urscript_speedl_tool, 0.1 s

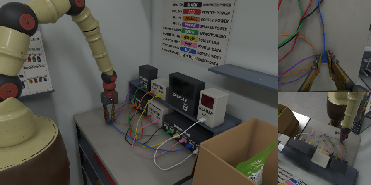R -172 631 1058, -4 100 6, -82 0 -57, 19. Base. Camera 660, 0 40 92, 100 0 0

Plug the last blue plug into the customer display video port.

speedl(in_tool([0.172, 0.057, -0.123, 0.04, 0.03, 0.67]), a=5)
rq_move(237)
set_base([0.000, 0.000, 0.00])
